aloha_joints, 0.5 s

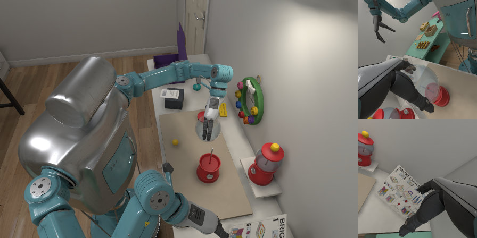R joints 97 40 -49 107 67 -111 53, 499 -210 414, 0 0 -100, 100 0 0, 96, tips 15 -12 123, 21 106 124, 4 106 125. L joints 83 55 -51 101 112 -90 -38, 441 224 315, 0 0 -100, -6 100 0, 96, tips 15 5 125, 21 -112 120, 4 -112 123. Torso joints 329. Base. Camera 499 -402 1051, -19 64 -75, 96 29 0
[1.440, 0.955, -0.894, 1.759, 1.946, -1.574, -0.655, 1.00, 0.015, 0.005, 0.125, 0.021, -0.112, 0.120, 0.004, -0.112, 0.123, 1.690, 0.702, -0.860, 1.868, 1.170, -1.936, 0.917, 1.00, 0.015, -0.012, 0.123, 0.021, 0.106, 0.124, 0.004, 0.106, 0.125, 0.329, 0.000, 0.000, 0.000]

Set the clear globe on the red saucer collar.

[1.459, 0.796, -0.940, 1.637, 1.854, -1.544, -0.654, 0.91, 0.014, -0.019, 0.128, 0.020, -0.097, 0.124, 0.004, -0.099, 0.125, 1.689, 0.703, -0.859, 1.868, 1.171, -1.936, 0.917, 1.00, 0.015, -0.012, 0.123, 0.021, 0.106, 0.124, 0.004, 0.106, 0.125, 0.329, 0.000, 0.000, 0.000]
